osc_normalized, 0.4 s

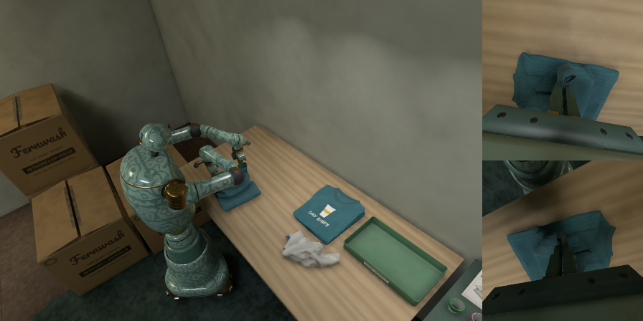R 333 41 145, -2 0 -100, 8 100 0, 4. L 525 27 144, -1 1 -100, -8 -100 -1, 5. Base. Camera -18 -1244 1428, 30 68 -67, 85 -51 -14

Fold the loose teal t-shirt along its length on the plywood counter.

[0.009, 0.289, -0.249, 0.000, 0.000, 0.000, 0.92, 0.010, 0.286, -0.248, 0.000, 0.000, 0.000, 0.90, 0.000, 0.000, 0.000]
